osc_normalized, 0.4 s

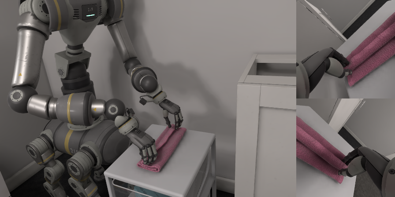R 587 -226 656, 0 0 -100, 100 5 0, 24, tips 12 21 107, 18 58 108, 3 58 108, -11 52 105, -26 52 94. L 568 3 655, 0 0 -100, -100 -5 0, 18, tips 13 -27 106, 18 -57 108, 3 -57 108, -11 -53 105, -26 -55 94. Camera 1005 -783 1152, -53 76 -37, 84 53 -12

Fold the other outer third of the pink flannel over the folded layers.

[-0.037, -0.004, 0.038, 0.000, 0.000, 0.000, -1.00, 0.001, -0.091, -0.012, -0.005, 0.101, -0.025, 0.000, 0.093, -0.010, 0.007, 0.130, -0.025, 0.015, 0.109, -0.035, -0.040, 0.003, 0.036, 0.000, 0.000, 0.000, -1.00, 0.003, 0.111, -0.016, 0.001, -0.110, -0.020, -0.001, -0.105, -0.013, 0.008, -0.124, -0.016, 0.013, -0.107, -0.037]
